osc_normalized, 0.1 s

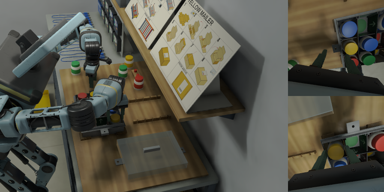R 493 29 88, 1 0 -100, -94 -33 -1, 57. L 348 251 128, 1 0 -100, -9 -100 0, 57. Base. Camera 601 -1199 1208, 1 78 -62, 100 4 8

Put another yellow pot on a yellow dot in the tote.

[0.000, 0.000, 0.000, 0.000, 0.000, 0.000, -0.04, 0.000, 0.000, 0.000, 0.000, 0.000, 0.000, -0.04, 0.000, 0.000, 0.000]
